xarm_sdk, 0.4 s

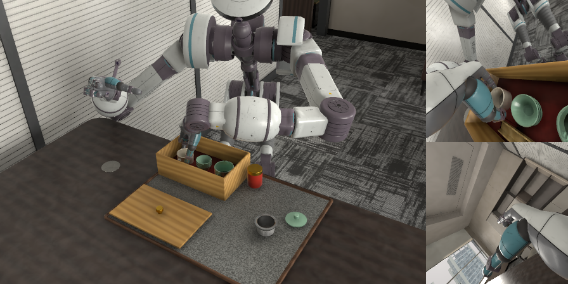R 706 -304 1149, 51 85 14, 75 -53 41, 119, tips 21 -14 152, 30 130 154, 6 130 155. L 582 -143 845, 10 -25 -96, 91 41 -1, 40, tips 21 -16 153, 21 -98 155, 9 -55 79. Camera 1836 263 1760, -81 -19 -55, -21 98 -4
right.set_servo_cartesian([706.0, -304.1, 1149.4, 70.5, -64.5, 166.4])
right.set_gripper_position(850)
right.move_thumb(21.3, -13.6, 151.9)
right.move_index(29.9, 129.6, 153.6)
right.move_middle(5.7, 130.2, 154.5)
left.set_servo_cartesian([582.5, -143.5, 845.4, -179.5, 15.6, 114.1])
left.set_gripper_position(286)
left.move_thumb(21.3, -16.1, 153.3)
left.move_index(21.4, -97.9, 154.7)
left.move_middle(8.9, -55.3, 79.1)

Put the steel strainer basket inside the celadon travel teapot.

left.set_servo_cartesian([582.5, -143.5, 846.4, -179.5, 15.6, 114.2])
left.set_gripper_position(323)
left.move_thumb(21.3, -13.1, 153.3)
left.move_index(21.4, -103.1, 154.7)
left.move_middle(8.9, -54.5, 90.9)
